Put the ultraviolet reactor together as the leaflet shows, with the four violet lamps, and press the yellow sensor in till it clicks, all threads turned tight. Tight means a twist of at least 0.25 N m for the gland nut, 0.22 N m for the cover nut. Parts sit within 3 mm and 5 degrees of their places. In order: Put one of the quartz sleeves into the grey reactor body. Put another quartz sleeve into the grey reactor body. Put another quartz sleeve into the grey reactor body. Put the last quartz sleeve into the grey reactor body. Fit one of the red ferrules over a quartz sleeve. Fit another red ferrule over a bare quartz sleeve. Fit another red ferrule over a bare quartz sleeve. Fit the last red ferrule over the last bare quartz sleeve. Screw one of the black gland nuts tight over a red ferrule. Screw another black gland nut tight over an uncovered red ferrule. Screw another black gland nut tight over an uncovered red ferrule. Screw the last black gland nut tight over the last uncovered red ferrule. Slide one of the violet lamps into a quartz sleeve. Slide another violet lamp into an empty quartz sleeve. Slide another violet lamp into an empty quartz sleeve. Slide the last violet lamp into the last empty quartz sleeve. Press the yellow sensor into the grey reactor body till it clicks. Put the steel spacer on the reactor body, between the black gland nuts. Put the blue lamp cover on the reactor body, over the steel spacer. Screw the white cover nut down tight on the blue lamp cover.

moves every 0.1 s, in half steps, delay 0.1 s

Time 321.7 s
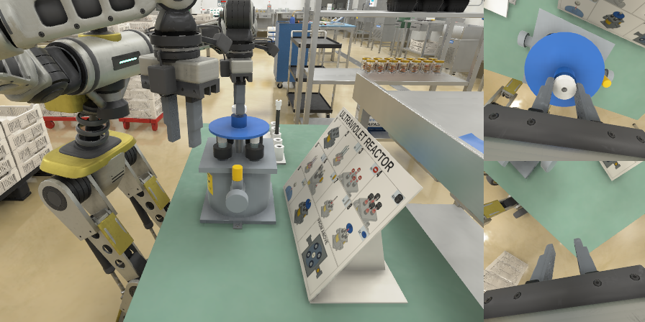C527 R477551365500600500585500448032e410512344 L498562440500600500513500401034e499520511

L502500501500614500500
L502500501500614500500
L502500501500614500500
L502500501500606500500
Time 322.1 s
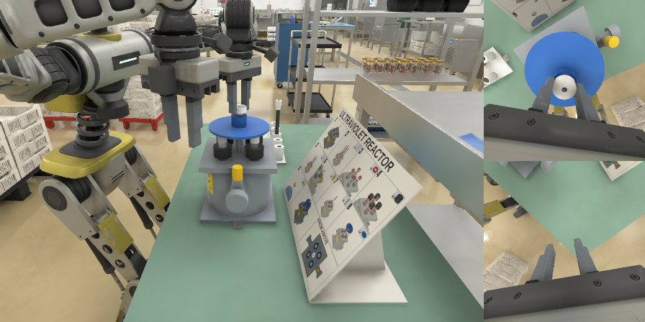C527 R477551365500600500585500448032e410512344 L498562440500600500425500434034e499522510

L500500500500564500500
L500500500500522500500
hold
hold
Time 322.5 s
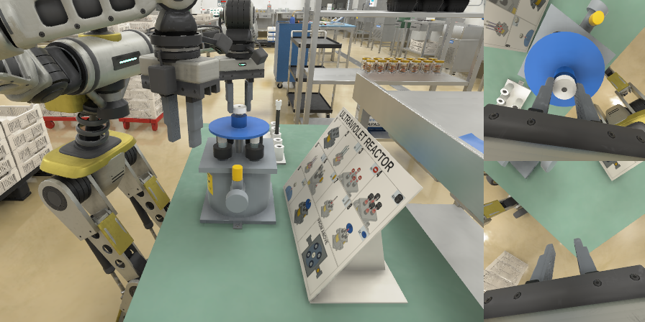C527 R477551365500600500585500448032e410512344 L498562440500600500405500468034e500524510

L502500501500452500511
L502500501500404500500
L500500500500386500500e498484501
L500500500500386500500
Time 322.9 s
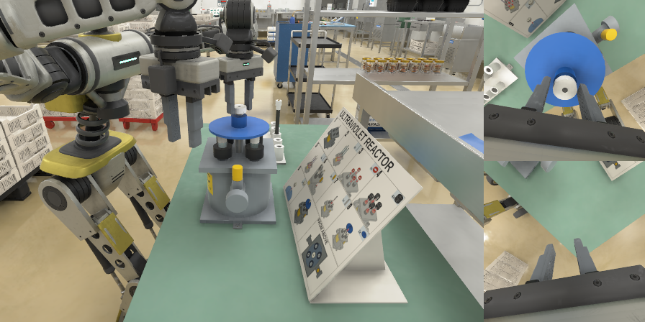C527 R477551365500600500585500448032e410512344 L498562440500600500430500429045e500523510

L500500500500386500500
L500500500500386500500
L500498500500386500500
L500500500498386499500
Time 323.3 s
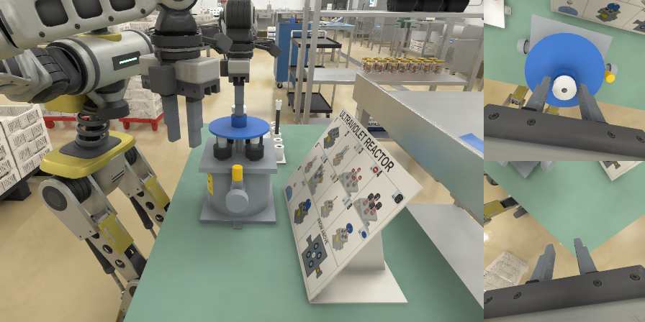C527 R477551365500600500585500448032e410512344 L498562440500600501509501400045e499520510

L500500500498386499500
L500500500500386500500
L498500499500386500500e495480503
L498500499500388500500
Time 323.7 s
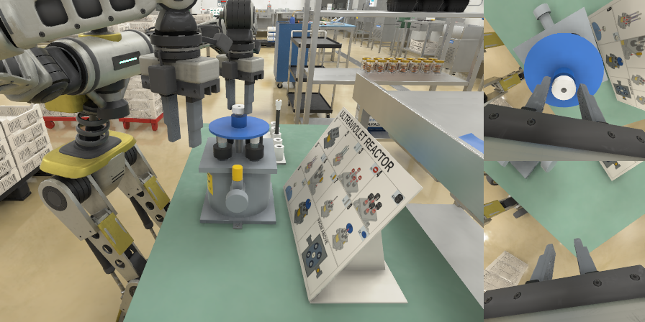C527 R477551365500600500585500448032e410512344 L498562440500600500582500443045e499518511

L499498502500386500500
L500500500498386499500
L500500500500386500500
L500500500500386500500
